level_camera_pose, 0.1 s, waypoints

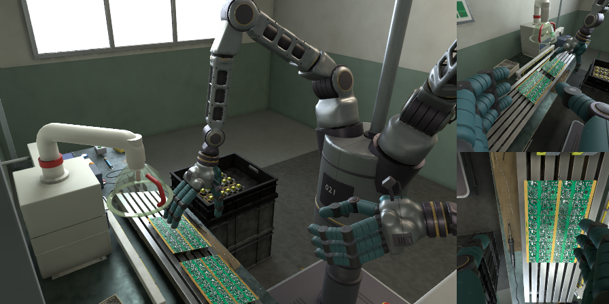R -128 869 1183, -22 97 -14, -80 -26 -54, 198, tips 0 -114 232, 37 112 235, 0 112 235, -37 112 235. L 262 585 748, -88 34 33, 35 0 94, 99, tips 0 65 232, 37 -62 234, 0 -63 234, -37 -62 234. Camera 1749, 0 44 90, 100 -1 0
R468717546478597486420474446198t500500500i500500500m500500500r500500500 L565646437412534533535500594099t500500500i500500500m500500500r500500500

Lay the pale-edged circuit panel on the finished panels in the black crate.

R463720543478597486420474446197m500499500r500499500 L565646437412535533535500594100
